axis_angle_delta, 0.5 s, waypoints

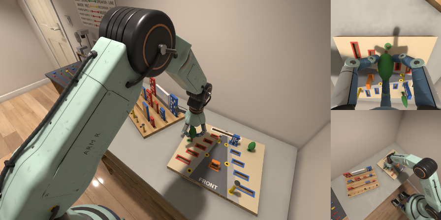R 537 -26 108, 0 0 -100, 93 -38 0, 32, tips 0 -25 146, 21 12 146, -21 12 145. Base. Camera 99 -220 683, 57 47 -67, 62 -79 -3

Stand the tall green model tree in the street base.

position: 0.3 0.8 -0.3; rotation: 0.00 1.00 -0.09 0.5; gripper: 1.7; thumb: 0.0 1.0 -0.4; index: -1.5 -0.6 -0.6; middle: 1.4 -0.8 -0.6
